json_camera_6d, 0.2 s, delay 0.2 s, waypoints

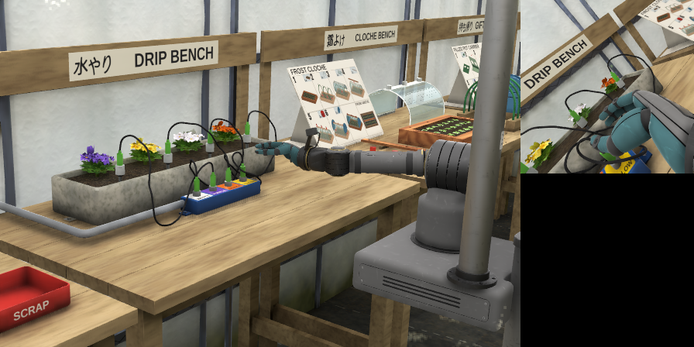R 0 -60 1968, -100 3 -5, -6 -23 97, 25, tips 13 21 104, 20 58 105, 6 59 105. Base. Camera 580, 3 -96 -26
{"arm": {"position": [0.000, -0.060, 1.968], "rotation": [-0.020, -0.973, -0.229, -0.059, -0.227, 0.972], "gripper": 0.025, "thumb": [0.013, 0.021, 0.104], "index": [0.020, 0.058, 0.105], "middle": [0.006, 0.059, 0.105]}, "base": [0.000, 0.000, 0.000]}

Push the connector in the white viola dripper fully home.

{"arm": {"position": [-0.049, -0.111, 1.996], "rotation": [-0.019, -0.971, -0.239, -0.035, -0.238, 0.971], "gripper": 0.026, "thumb": [0.013, 0.020, 0.104], "index": [0.020, 0.059, 0.105], "middle": [0.005, 0.058, 0.105]}, "base": [0.000, 0.000, 0.000]}
